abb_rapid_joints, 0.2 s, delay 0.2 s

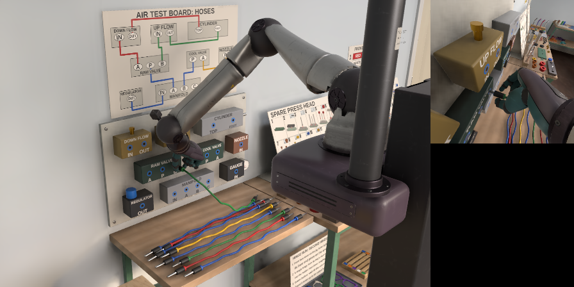R joints 14 77 47 89 70 -78 0, 623 38 1052, 46 0 -89, 2 -100 1, 9, tips 15 30 124, 16 64 126, 7 44 65, -10 42 58, -22 41 53. Torso joints 965. Base. Camera -405 790 1604, 71 -61 -35, -66 -75 0
MoveAbsJ [14.0,76.6,46.6,89.3,69.9,-78.5,-0.3], vmax, fine, tool0;
g_MoveTo 9.2;
Set_thumb [15.1,29.8,124.2];
Set_index [15.6,64.1,125.8];
Set_middle [6.7,43.9,65.1];
Set_ring [-10.0,41.9,57.8];
Set_little [-21.9,41.1,52.7];
Set_torso [965.1];
Set_base [0.0,0.0,0.0];

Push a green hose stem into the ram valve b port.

MoveAbsJ [13.6,77.1,44.6,93.3,63.4,-78.9,10.9], vmax, fine, tool0;
g_MoveTo 9.3;
Set_thumb [15.5,29.6,124.3];
Set_index [15.5,64.1,126.0];
Set_middle [6.7,43.7,71.6];
Set_ring [-9.9,41.1,64.0];
Set_little [-21.5,39.9,57.8];
Set_base [-0.2,-0.1,0.0];
